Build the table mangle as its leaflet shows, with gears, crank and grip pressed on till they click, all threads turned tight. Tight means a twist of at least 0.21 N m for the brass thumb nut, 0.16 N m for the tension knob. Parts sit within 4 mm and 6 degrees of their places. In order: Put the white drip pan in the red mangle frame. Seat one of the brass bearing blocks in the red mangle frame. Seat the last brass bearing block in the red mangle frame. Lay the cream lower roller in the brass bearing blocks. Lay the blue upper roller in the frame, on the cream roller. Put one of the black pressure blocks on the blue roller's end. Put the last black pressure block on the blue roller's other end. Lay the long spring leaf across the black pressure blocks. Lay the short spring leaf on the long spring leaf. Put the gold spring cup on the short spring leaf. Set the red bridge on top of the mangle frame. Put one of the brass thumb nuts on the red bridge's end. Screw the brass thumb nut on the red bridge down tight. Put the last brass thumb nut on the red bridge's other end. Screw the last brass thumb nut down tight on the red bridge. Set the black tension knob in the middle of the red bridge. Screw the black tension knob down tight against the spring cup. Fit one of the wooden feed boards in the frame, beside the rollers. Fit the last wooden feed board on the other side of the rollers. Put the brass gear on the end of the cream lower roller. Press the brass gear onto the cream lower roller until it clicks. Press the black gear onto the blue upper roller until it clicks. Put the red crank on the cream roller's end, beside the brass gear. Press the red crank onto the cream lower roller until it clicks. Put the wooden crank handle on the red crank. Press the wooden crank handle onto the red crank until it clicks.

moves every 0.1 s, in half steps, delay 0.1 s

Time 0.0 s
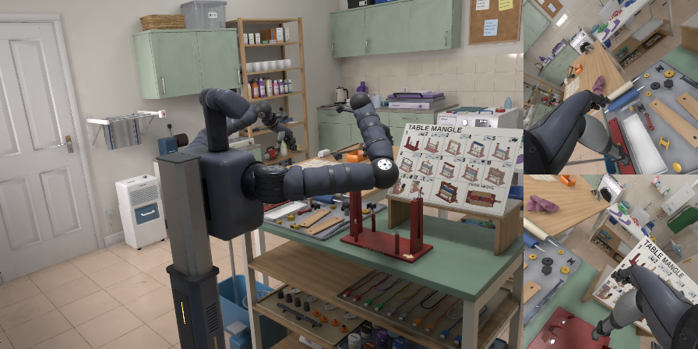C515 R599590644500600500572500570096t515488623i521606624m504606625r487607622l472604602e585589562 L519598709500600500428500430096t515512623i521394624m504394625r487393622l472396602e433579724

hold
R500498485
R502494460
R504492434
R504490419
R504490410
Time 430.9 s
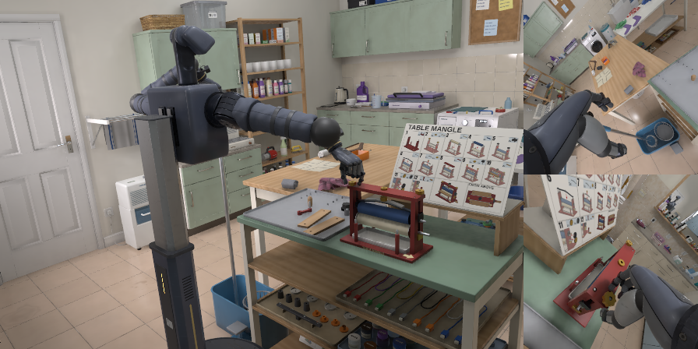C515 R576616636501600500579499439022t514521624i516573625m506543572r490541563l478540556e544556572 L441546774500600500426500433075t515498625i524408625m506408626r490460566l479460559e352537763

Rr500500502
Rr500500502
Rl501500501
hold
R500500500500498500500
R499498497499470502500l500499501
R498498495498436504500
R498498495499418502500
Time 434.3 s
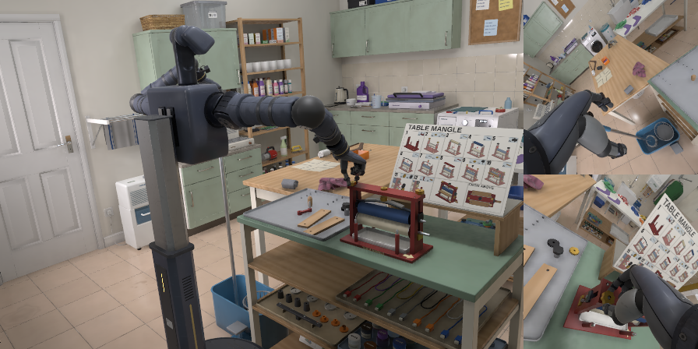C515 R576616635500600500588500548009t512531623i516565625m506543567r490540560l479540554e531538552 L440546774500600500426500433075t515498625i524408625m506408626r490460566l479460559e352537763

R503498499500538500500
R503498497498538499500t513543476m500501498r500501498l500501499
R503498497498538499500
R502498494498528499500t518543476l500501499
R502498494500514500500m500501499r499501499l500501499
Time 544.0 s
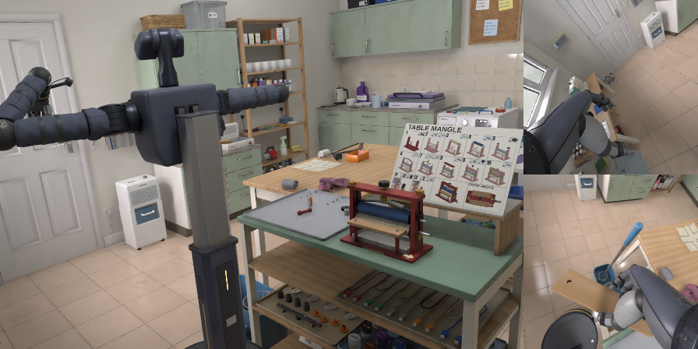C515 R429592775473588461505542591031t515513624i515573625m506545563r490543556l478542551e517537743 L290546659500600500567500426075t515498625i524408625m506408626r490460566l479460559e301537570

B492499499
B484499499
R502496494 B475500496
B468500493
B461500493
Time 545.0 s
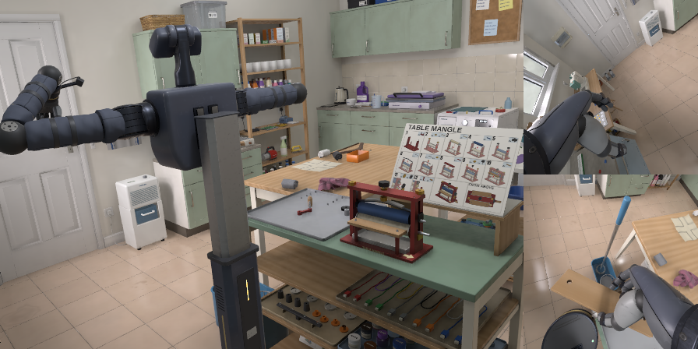C515 R450592752473588460505542590031t515513624i515574625m506545563r490543556l478542551e539537720 L311547635500600499568500427075t515498625i524408625m506408626r490460566l479460559e323537546

B431501497
B429501497
B429501498
B428501498
B429501499
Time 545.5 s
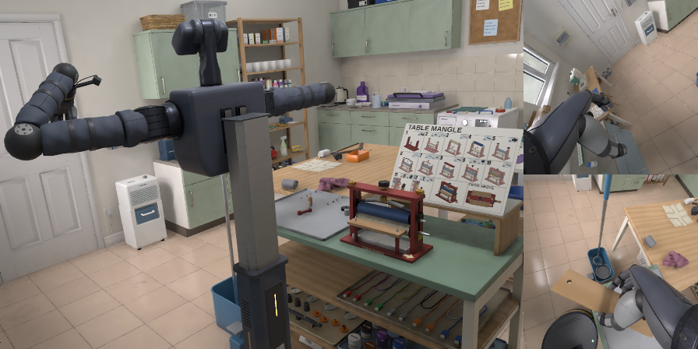C515 R476592724472588461505542591031t515513624i515574625m506545563r490543556l478542551e565537692 L337546608500600500567500426075t515498625i524408625m506408626r490460566l479460559e347537520

B430501500
B433501500
B436501501
B440501501
B444501502
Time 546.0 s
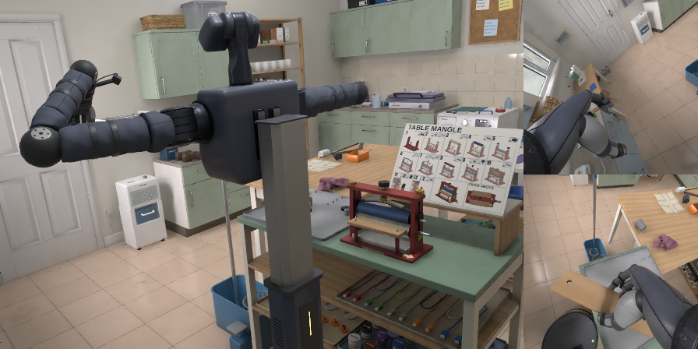C515 R502592696472588461506542591031t515513624i515574625m506545563r490543556l478542551e590537664 L362546581500600500567500426075t515498625i524408625m506408626r490460566l479460559e372537493

B450501502
B456501502
B463501502
B470500502
B478500502
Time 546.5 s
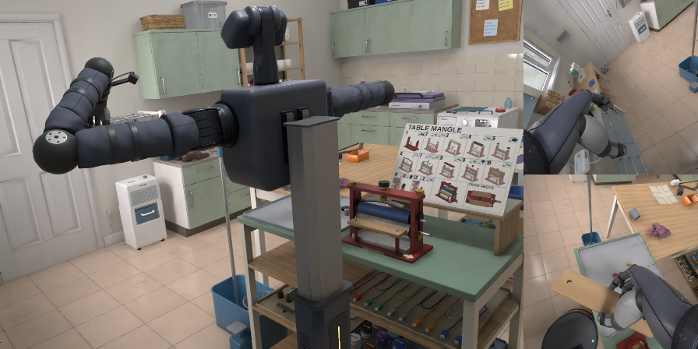C515 R520592677472588461506542591031t515513624i515574625m506545563r490543556l478542551e608537644 L380546562500600500567500426075t515498625i524408625m506408626r490460566l479460559e389537474

L496502505 B486500501
B493500499
B498500494
B500500485
B501500472
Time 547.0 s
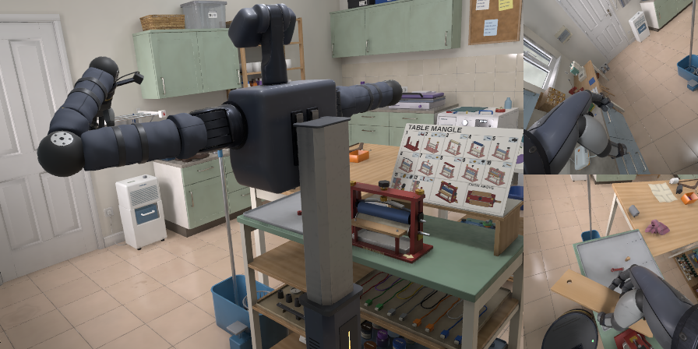C515 R524592672472588461506542591031t515513624i515574625m506545563r490543556l478542551e612537639 L384546557500600500567500426075t515498625i524408625m506408626r490460566l479460559e394537469

R504500500 B501500461
L504498502 B500500451
B500500443
R503500499 B500500435
B500500429
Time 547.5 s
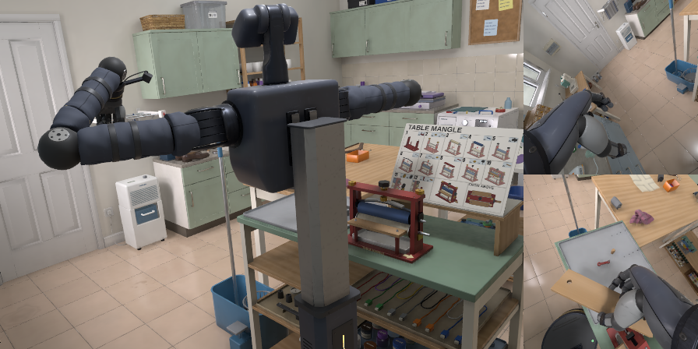C515 R544592669467588466520542589031t515513624i515574625m506545563r490543556l478542551e626537624 L388546577500600500555500416075t515498625i524408625m506408626r490460566l479460559e384537488

L501500503 B500500425
B500500422
R503498499 B500500421
B500500422
B500500425
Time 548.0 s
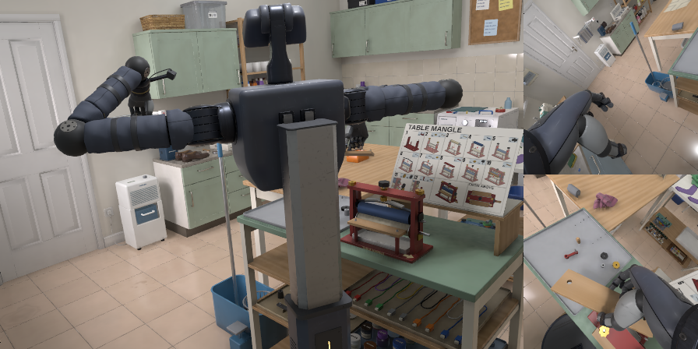C515 R580592656458588476544542579031t515513624i515574625m506545563r490543556l478542551e646537589 L404546612500600500529500404075t515498625i524408625m506408626r490460566l479460559e376537528

B500500430
B500501436
R497500501 B500501444
L496500498 B500501454
B500501464
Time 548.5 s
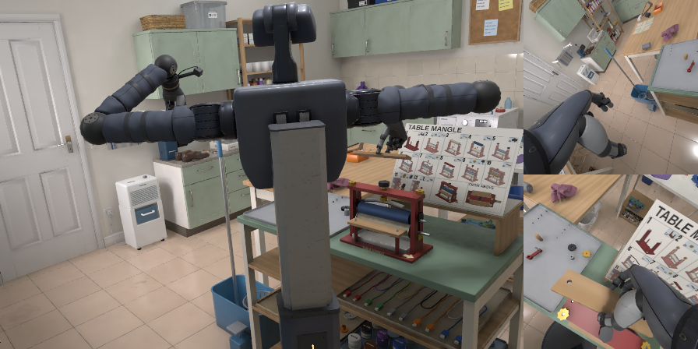C515 R608592636454588488562542566031t515513624i515574625m506545563r490543556l478542551e654537555 L427546638500600500504500400075t515498625i524408625m506408626r490460566l479460559e377537564

B500501475
R497498501 B500501486
L497500497
hold
hold
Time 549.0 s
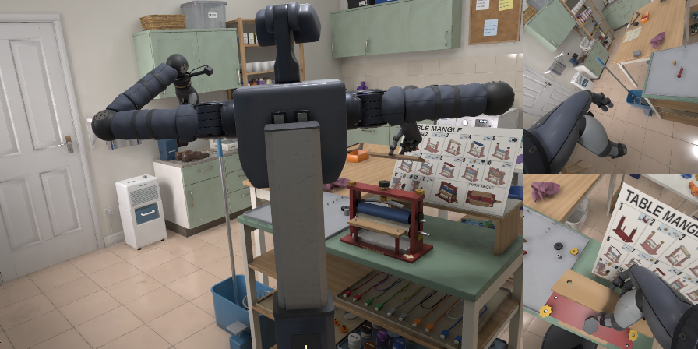C515 R615592629453588492567542561031t515513624i515574625m506545563r490543556l478542551e655537543 L435546644499600500496500400075t515498625i524408625m506408626r490460566l479460559e380537574

R498500499
L500500500
R500500500
hold
hold
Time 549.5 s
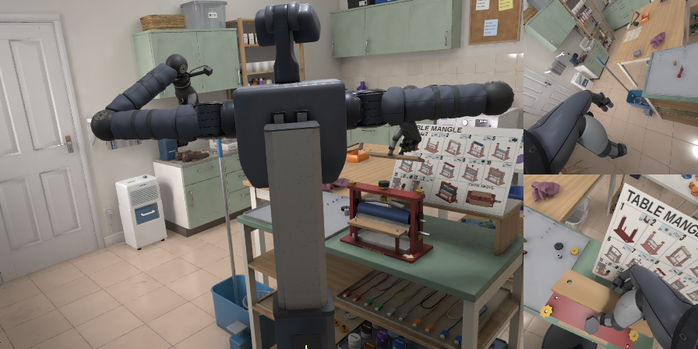C515 R615592629453588491567542561031t515513624i515574625m506545563r490543556l478542551e655537544 L434546644500600500496500400075t515498625i524408625m506408626r490460566l479460559e380537574

R502526501t503525496
R506554502
R509576504
R511586505
R510590502
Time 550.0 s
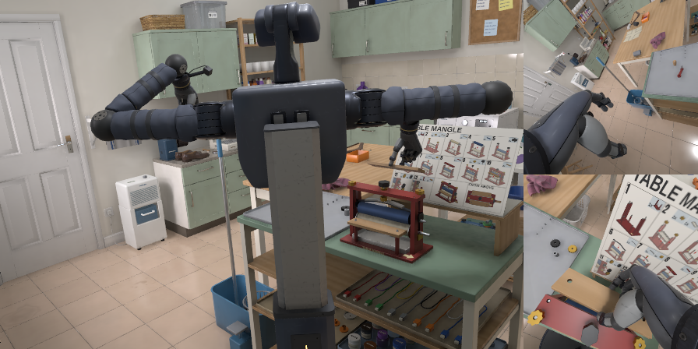C515 R616604630453588491567542561031t517513624i515574625m506545563r490543556l478542551e655537545 L434546644500600500496500400075t515498625i524408625m506408626r490460566l479460559e380537574

R506588501502500501500
R502578496t500524496
R496564494
R494554493
R492544492
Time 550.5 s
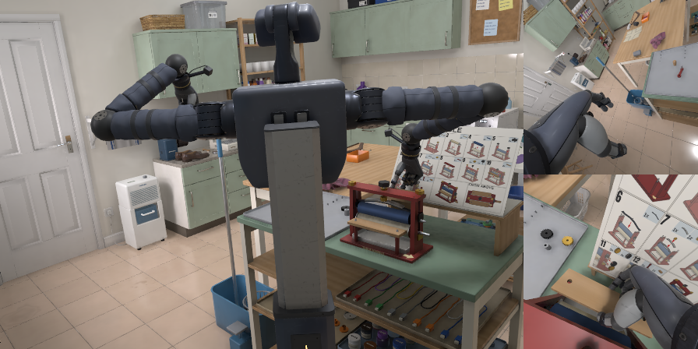C515 R617625629452587492567543561031t516513624i515574625m506545563r490543556l478542551e656539551 L434546644500600500496500400075t515498625i524408625m506408626r490460566l479460559e380537574

R496526494
hold
hold
R498498499
hold
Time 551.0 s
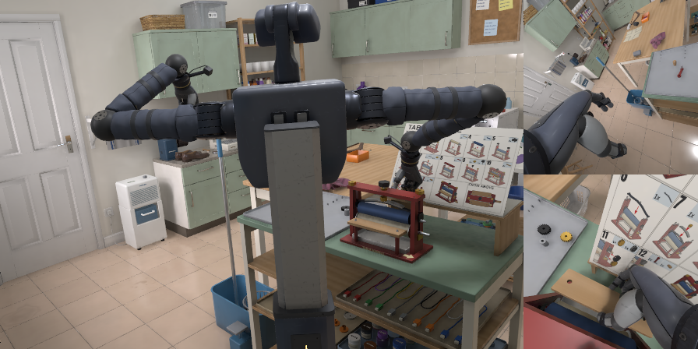C515 R616630628452587492567542561031t516513624i515574625m506545563r490543556l478542551e656540553 L434546644500600500496500400075t515498625i524408625m506408626r490460566l479460559e380537574

R498502499
R495518496500498500500
R492534492499498502500
R491540492
R491538492
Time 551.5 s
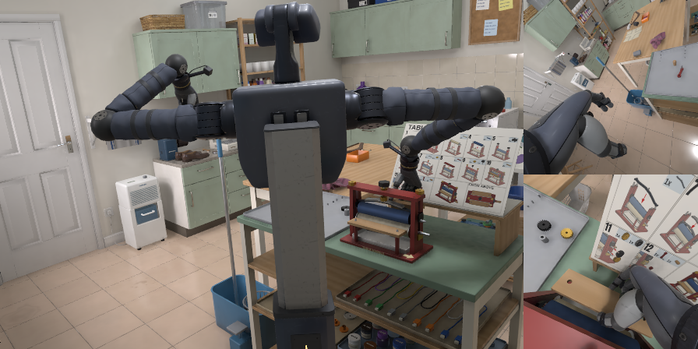C515 R615635627452587491566543561031t516513624i515574625m506545563r490543556l478542551e656541555 L434546644500600500496500400075t515498625i524408625m506408626r490460566l479460559e380537574

R494532493
R495526496
R495524496
R499524497
hold
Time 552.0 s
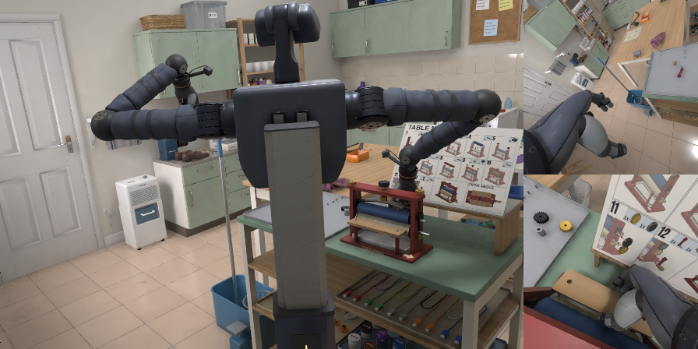C515 R613643626452587491566543561031t516513624i515574625m506545563r490543556l478542551e656544559 L434546644500600500496500400075t515498625i524408625m506408626r490460566l479460559e380537574

R498504499
R498500499502500501500
hold
hold
hold
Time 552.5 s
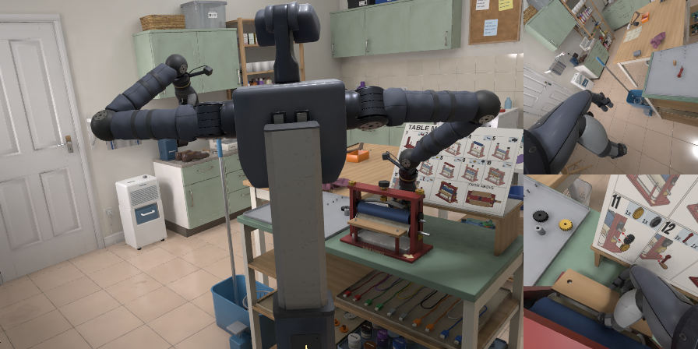C515 R613645626451587492566543562031t516513624i515574625m506545563r490543556l478542551e656545559 L434546644500600500496500400075t515498625i524408625m506408626r490460566l479460559e380537574

R502498501
R502500501
R502504501
R502506501
R502508501
R500508500501500498500
